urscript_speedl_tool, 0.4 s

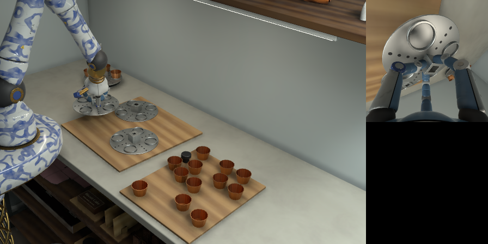R -314 822 1555, -14 88 45, -27 -47 84, 21, tips 0 -9 143, 22 10 145, -21 9 145. Base. Camera 917, 2 50 86, 100 -4 0

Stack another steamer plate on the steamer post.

speedl(in_tool([-0.032, 0.232, -0.014, -0.01, -0.30, 0.56]), a=5)
rq_move(243)
set_thumb([0.000, -0.002, 0.003])
set_index([0.000, 0.003, 0.000])
set_middle([0.003, 0.003, 0.000])
set_base([0.000, 0.000, 0.000])
